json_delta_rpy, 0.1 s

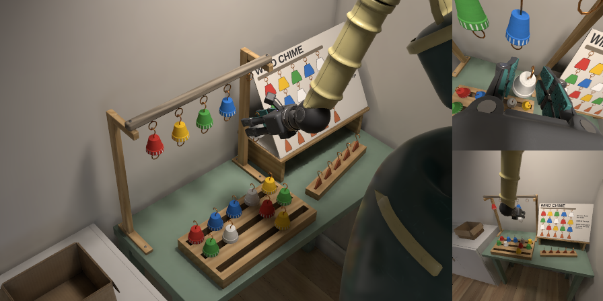R 758 -134 336, 81 12 -58, 15 -99 0, 45. Camera -308 685 1403, 63 -42 -66, -55 -83 1

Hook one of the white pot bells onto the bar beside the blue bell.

{"arm": {"position": {"x": 15.0, "y": -8.1, "z": 14.3}, "grip": 0.32}}
